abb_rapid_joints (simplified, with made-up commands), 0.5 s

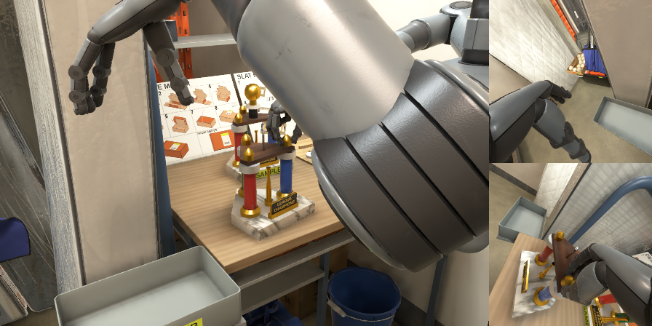R joints 98 75 -91 136 80 -42 35, 472 -24 199, 0 -1 -100, 58 81 0, 17, tips 17 30 123, 25 64 125, 6 63 124, -13 42 56. L joints 100 147 -60 123 -83 101 -132, 290 441 408, 0 -1 -100, -64 -77 1, 96, tips 17 13 122, 29 -106 123, 6 -107 125, -18 -107 121. Torso joints 603. Base. Camera -162 645 509, 71 -59 -38, -65 -76 -3
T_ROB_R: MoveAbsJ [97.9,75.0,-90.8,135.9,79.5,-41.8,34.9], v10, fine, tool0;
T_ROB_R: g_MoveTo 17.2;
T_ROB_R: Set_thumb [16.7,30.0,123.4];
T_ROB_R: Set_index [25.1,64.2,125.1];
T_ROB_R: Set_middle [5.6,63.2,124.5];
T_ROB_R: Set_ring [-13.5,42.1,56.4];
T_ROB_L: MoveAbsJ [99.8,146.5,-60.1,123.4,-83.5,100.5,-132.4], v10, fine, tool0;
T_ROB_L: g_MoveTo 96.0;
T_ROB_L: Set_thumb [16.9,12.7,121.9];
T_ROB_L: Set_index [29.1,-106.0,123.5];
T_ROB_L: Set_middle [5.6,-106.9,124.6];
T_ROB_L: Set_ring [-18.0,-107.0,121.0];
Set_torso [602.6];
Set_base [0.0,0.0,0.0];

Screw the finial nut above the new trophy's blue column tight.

T_ROB_R: MoveAbsJ [96.7,61.4,-87.8,138.5,59.8,-81.2,104.5], v150, fine, tool0;
T_ROB_R: g_MoveTo 2.6;
T_ROB_R: Set_thumb [18.4,43.0,119.7];
T_ROB_R: Set_index [24.1,56.2,123.0];
T_ROB_R: Set_middle [5.6,58.0,122.5];
T_ROB_R: Set_ring [-13.4,42.2,56.3];
T_ROB_L: MoveAbsJ [99.8,146.6,-60.2,123.5,-83.5,100.4,-132.3], v10, fine, tool0;
